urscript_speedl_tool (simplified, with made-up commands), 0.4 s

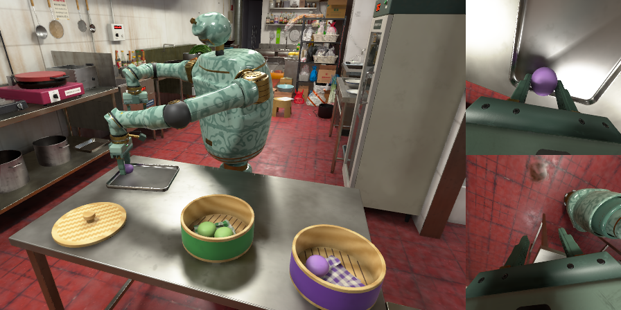R -465 410 1330, 0 100 0, 95 0 31, 60. L -434 533 1012, 1 100 0, -2 0 -100, 47. Base. Camera 554, 1 42 91, 100 -1 0

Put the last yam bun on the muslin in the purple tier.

right: speedl(in_tool([0.000, 0.000, 0.000, 0.00, 0.00, 0.00]), a=5)
right: rq_move(117)
left: speedl(in_tool([0.003, 0.004, -0.055, 0.00, 0.00, 0.00]), a=5)
left: rq_move(149)
set_base([0.000, 0.000, 0.000])
